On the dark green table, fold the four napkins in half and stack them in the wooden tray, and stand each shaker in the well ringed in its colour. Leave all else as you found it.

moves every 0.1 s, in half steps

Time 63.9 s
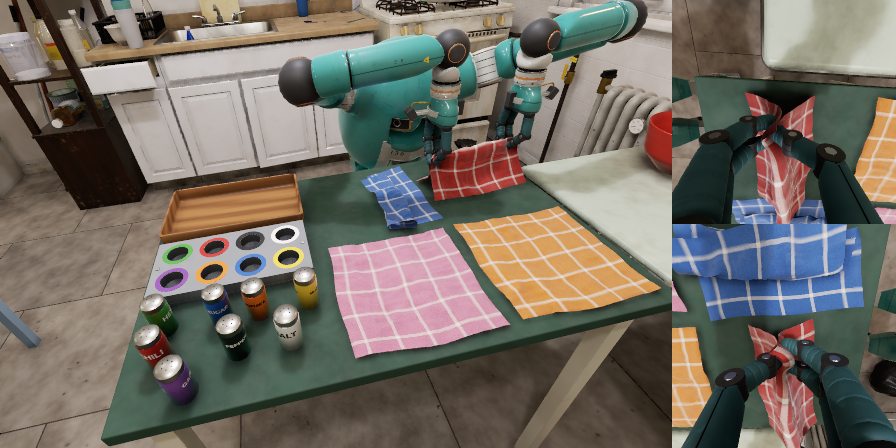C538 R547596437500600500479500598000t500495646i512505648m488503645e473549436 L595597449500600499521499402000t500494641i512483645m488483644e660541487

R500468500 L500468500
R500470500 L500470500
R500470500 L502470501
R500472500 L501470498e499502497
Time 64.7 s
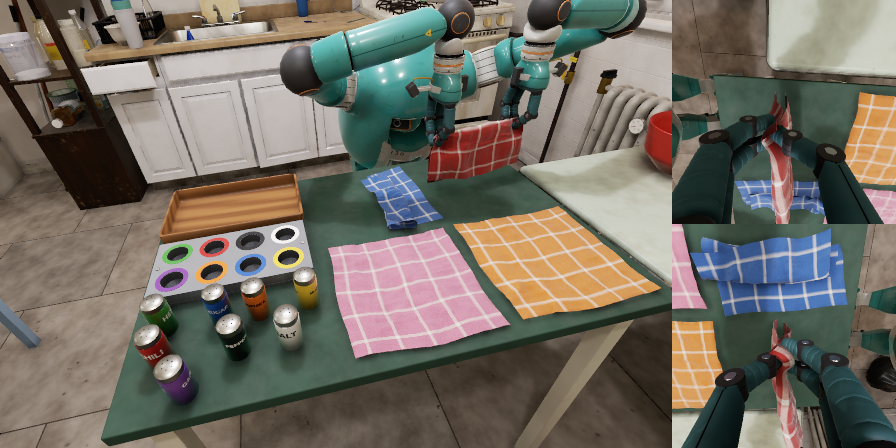C538 R547584437500600500479500598000t500495646i512505648m488503645e474544438 L595585449500600500521500402000t500494641i512483645m488483644e658538487

R500486500 L500484500
R498488499 L500486500
R498492499
hold
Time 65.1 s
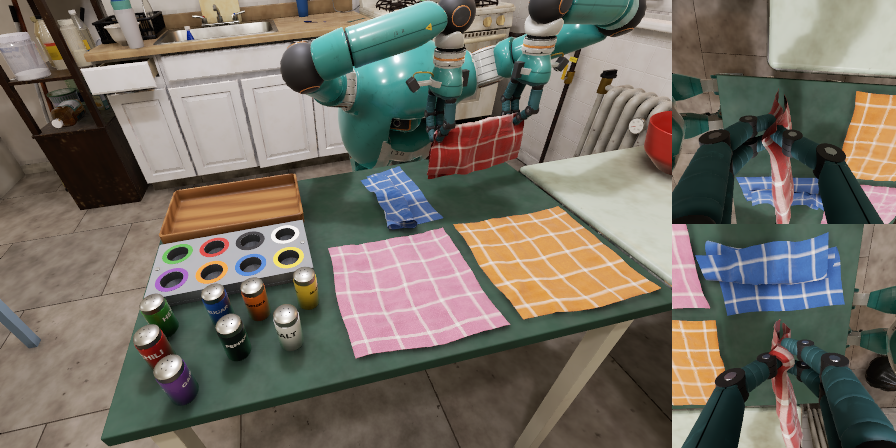C538 R547582437500600500479500598000t500495646i512505648m488503645e475543438 L595583449500600500521500402000t500494641i512483645m488483644e658537487

L503500499
hold
hold
hold
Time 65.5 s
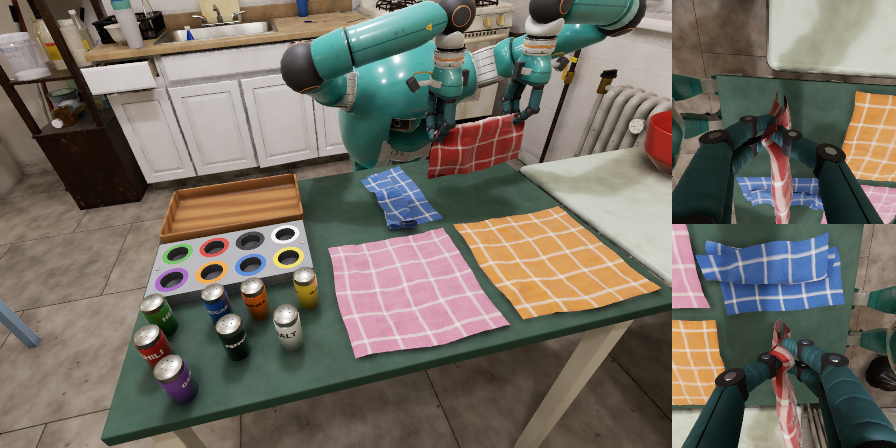C538 R547582437500600500479500598000t500495646i512505648m488503645e475543438 L595583448500600500521500402000t500494641i512483645m488483644e658537487

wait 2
R491498501 L492498504
R484494505 L484494505
R477492507 L477492505
R472490508e478492510 L475490506
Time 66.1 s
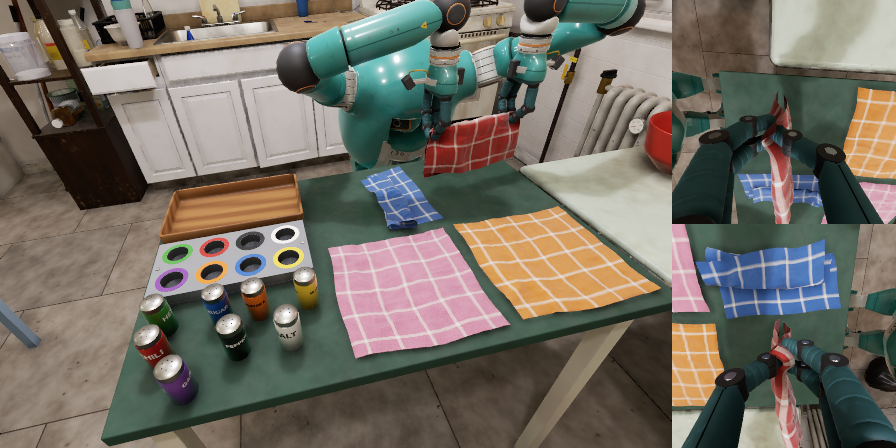C538 R544581438500600500479500598000t500495646i512505648m488503645e472543439 L592582449500600500521500402000t500494641i512483645m488483644e656536486

R470490509e470490513 L470490509
R467490512 L467488510
R462490513 L463488511
R458490511 L460490512
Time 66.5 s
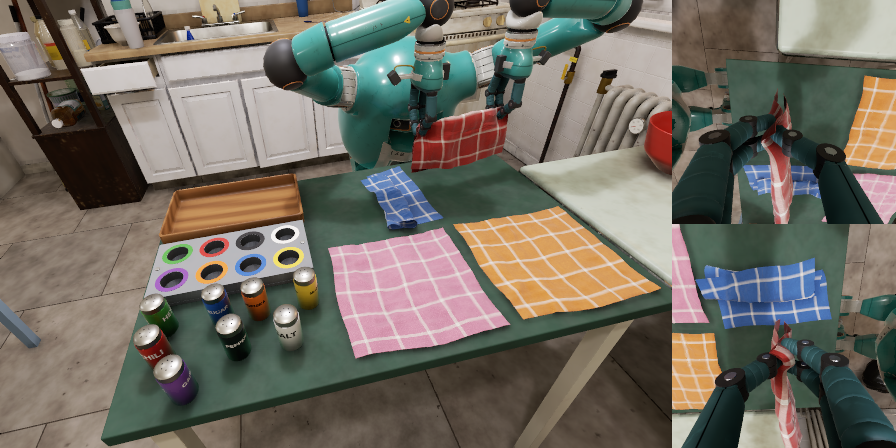C538 R538579440500600500479500598000t500495646i512505648m488503645e465542442 L586580451500600500521500402000t500494641i512483645m488483644e651534483

R455494515 L458494513
R455496517 L456496513
R453496516 L453498514e468500475
R450498517 L451500515e468502475
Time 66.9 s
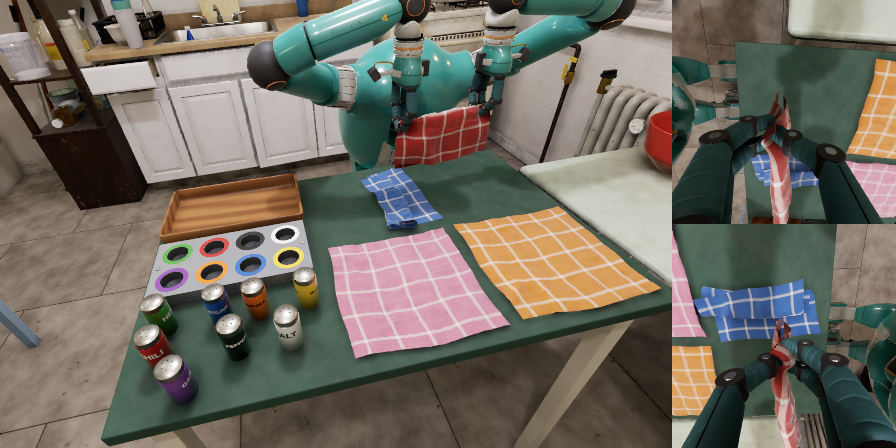C538 R527577444500600500479500598000t500495646i512505648m488503645e456543445 L575578454501600500521500402000t500494641i512483645m488483644e644532479

R450500517 L451500515
R452500518 L451498515
R452500518 L453500514
R454500518 L455500515e465500480
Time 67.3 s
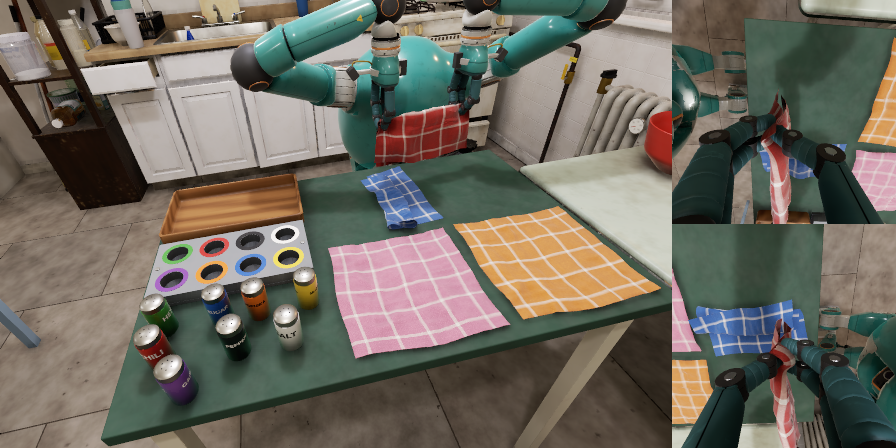C538 R516577448500600500479500598000t500495646i512505648m488503645e445544451 L564578458501600500521500402000t500494641i512483645m488483644e636530475

R456498517 L457500515e466508476
R456500517 L457500515e465506480
R459500516 L460500512e466500487
R463498515 L464498513e468492494
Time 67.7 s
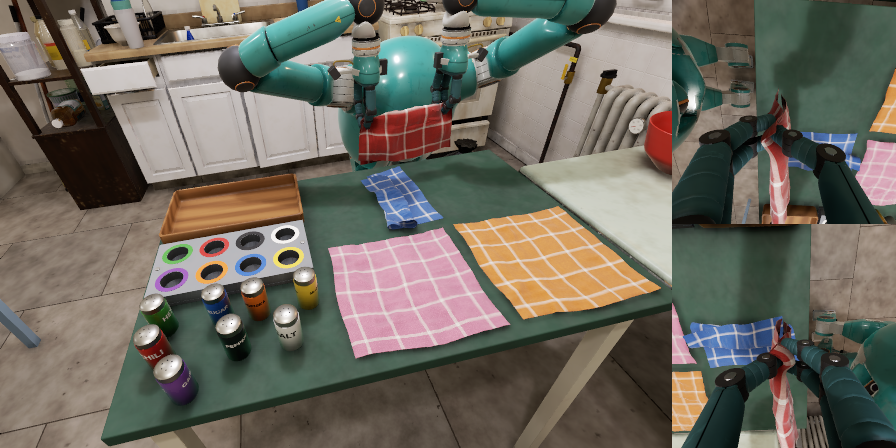C538 R507577451500600500479500598000t500495646i512505648m488503645e437546458 L556578461501600500521500402000t500494641i512483645m488483644e628531471

R468498515 L467500512
R471500511 L472500510
R476502509 L477500507
R480500508 L480500508
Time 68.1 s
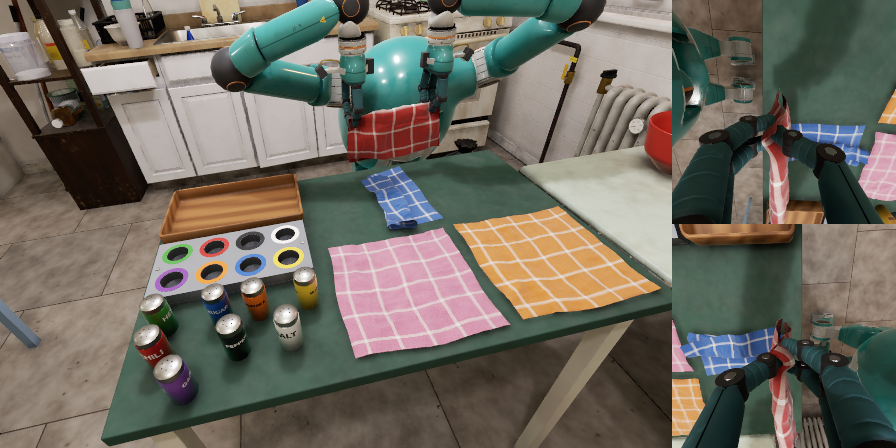C538 R500577454500600500479500598000t500495646i512505648m488503645e431547463 L549578463501600500521500402000t500494641i512483645m488483644e622529470

R488500504 L488500504
hold
hold
hold
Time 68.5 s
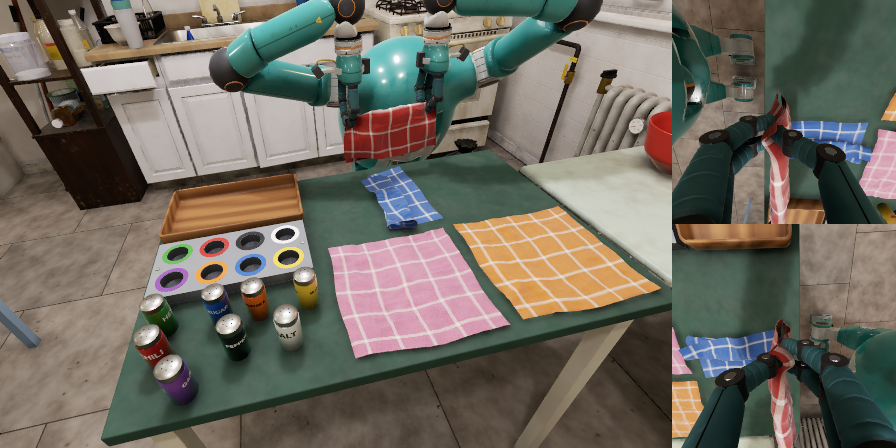C538 R498577455500600500479500598000t500495646i512505648m488503645e430548465 L546578464501600500521500402000t500494641i512483645m488483644e620529470

hold
hold
B500498500
B500494500
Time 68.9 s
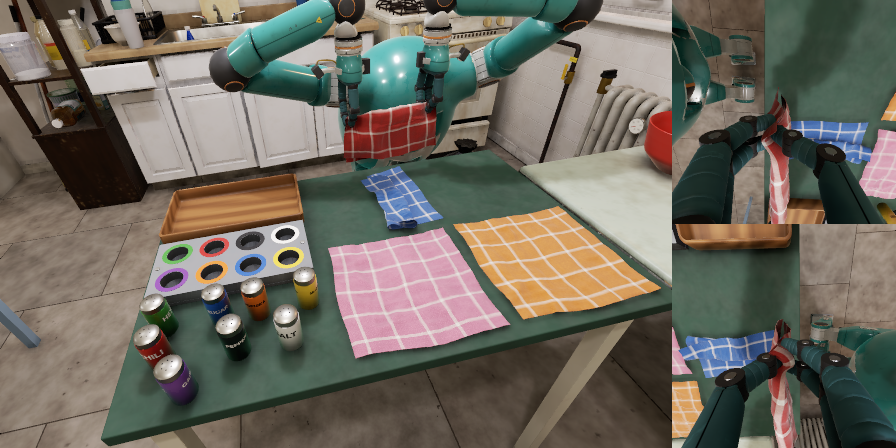C538 R498577455500600500479500598000t500495646i512505648m488503645e430548464 L546578464500600500521500402000t500494641i512483645m488483644e620529470

B500491500
B500488500
B500485500
B500482500
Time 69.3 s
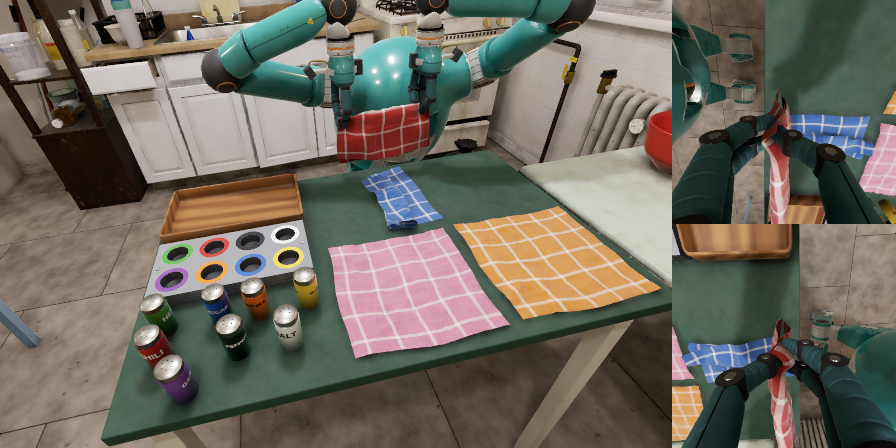C538 R493577454500600500479500598000t500495646i512505648m488503645e425548463 L541578463500600500521500402000t500494641i512483645m488483644e615529469

B500479500
B500476500
B500474500
B500472500
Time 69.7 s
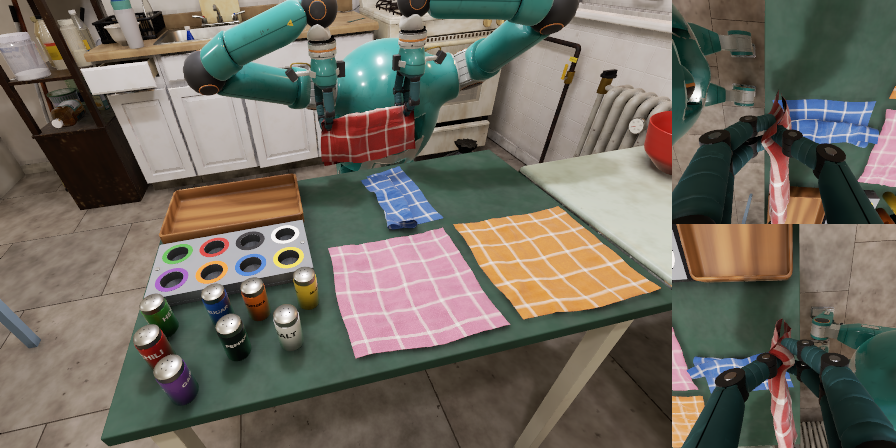C538 R484577452500600500479500598000t500495646i512505648m488503645e414548461 L533578461501600500521500402000t500494641i512483645m488483644e605529467

B500470500
B500468500
B500466500
B500464500
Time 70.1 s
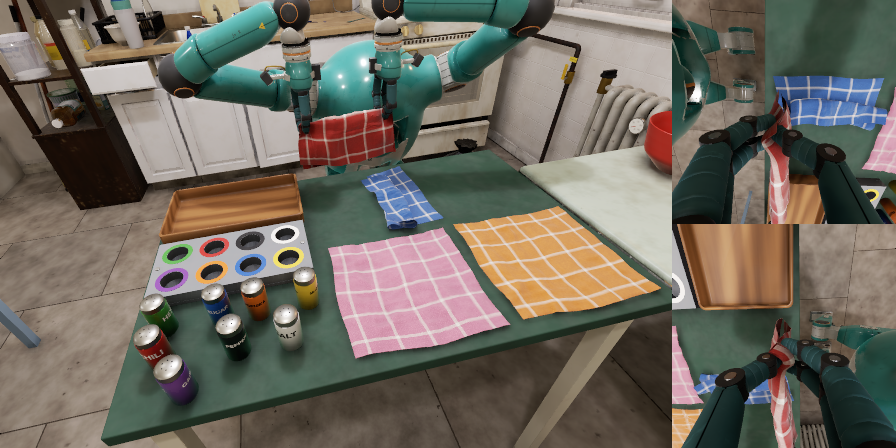C538 R469577449500600500479500598000t500495646i512505648m488503645e401548458 L517578458501600500521500402000t500494641i512483645m488483644e591529464

B500463500
B501463500
B501462500
B500462501
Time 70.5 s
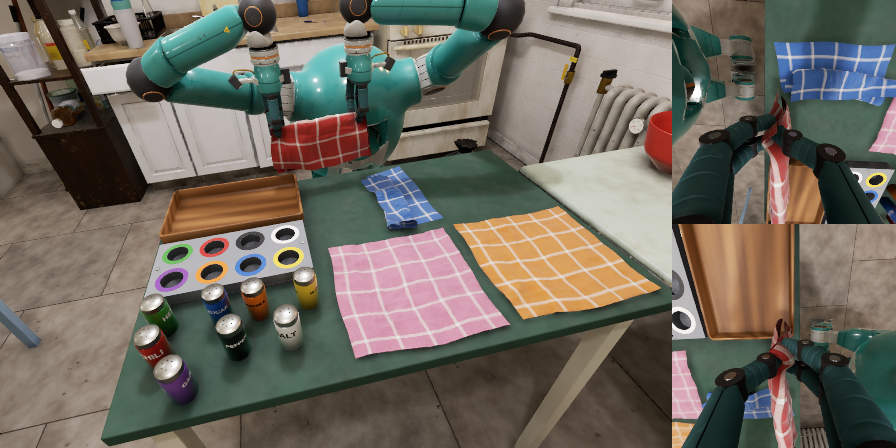C538 R453577445500600500479500598000t500495646i512505648m488503645e384548455 L501578454500600500521500402000t500494641i512483645m488483644e575529460

B500462501
B500462500
B500462500
B500462500
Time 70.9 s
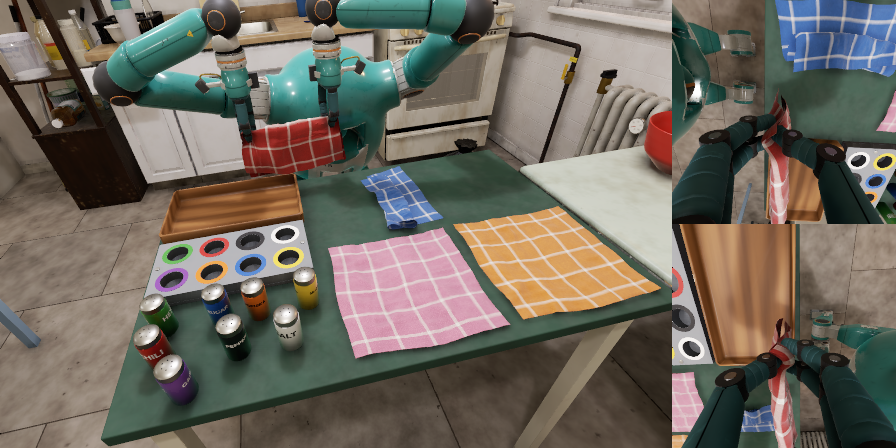C538 R436577442500600500479500598000t500495646i512505648m488503645e368548451 L484578451501600500521500402000t500494641i512483645m488483644e558529457

B500464500
B500465500
B500467500
B500468500
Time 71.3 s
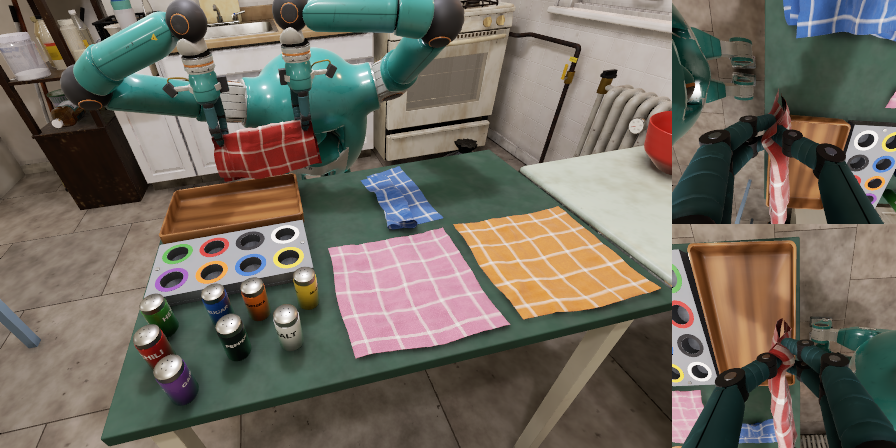C538 R421577438500600500479500598000t500495646i512505648m488503645e352548448 L469578448501600500521500402000t500494641i512483645m488483644e543529454

B500470500
B500472500
B500475500
B500478500
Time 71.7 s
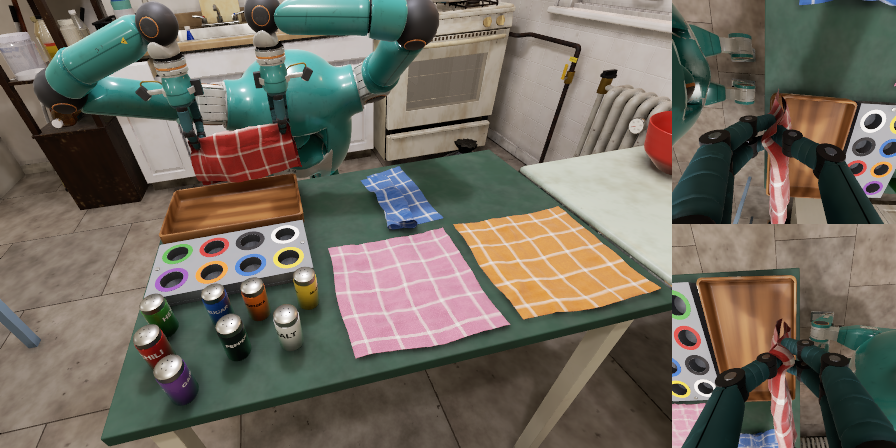C538 R409577436500600500479500598000t500495646i512505648m488503645e340548446 L457578445501600500521500402000t500494641i512483645m488483644e531529451

B500480500
B500483500
B500486500
B500489500
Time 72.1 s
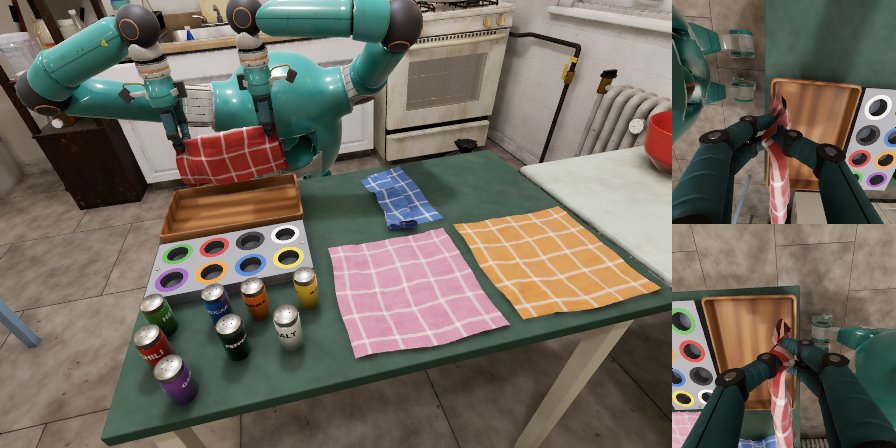C538 R401577434500600500479500598000t500495646i512505648m488503645e333548444 L449578443501600500521500402000t500494641i512483645m488483644e523529450

B500492500
B500495500
hold
hold
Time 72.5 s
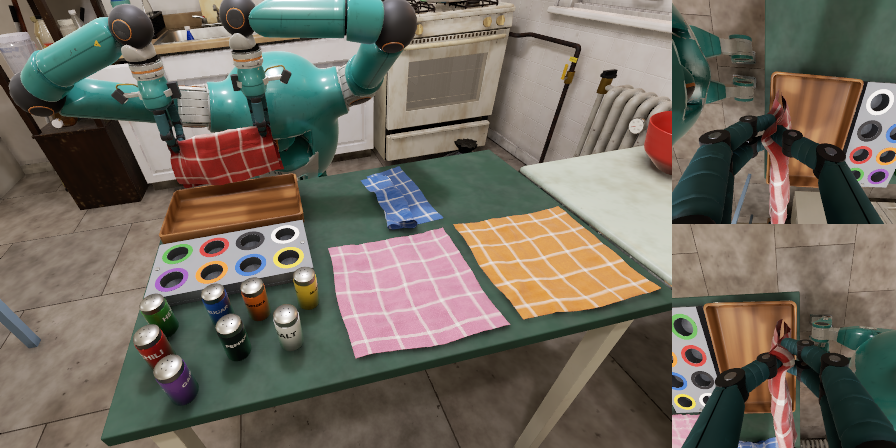C538 R399577434500600500479500598000t500495646i512505648m488503645e330548443 L447578443501600500521500402000t500494641i512483645m488483644e521529449

hold
R500504500 L500504500
R500510500 L500510500
R500514500 L500514500
